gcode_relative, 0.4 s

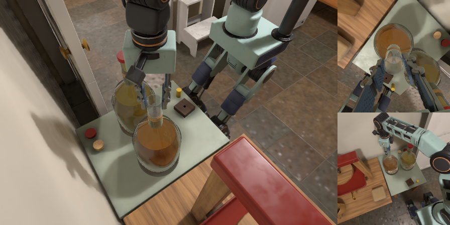R 587 200 371, 1 0 -100, 82 -57 1, 39. Base. Camera 744 484 790, -33 -46 -83, -82 57 1

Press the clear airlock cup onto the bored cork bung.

G91 G1 X0.2 Y0.1 Z2.9 A0.1 B0.3 C0.0 S57.9
